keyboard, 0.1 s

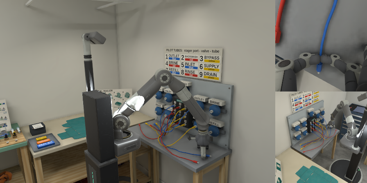R 428 807 1380, 6 100 5, 25 -6 97, 0, tips 0 -12 156, 30 112 167, 0 7 159, -30 108 169. Base. Camera 810, -1 23 97, 100 4 0

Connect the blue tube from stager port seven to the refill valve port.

> r14 index 0 -1 1 ring 0 -1 1
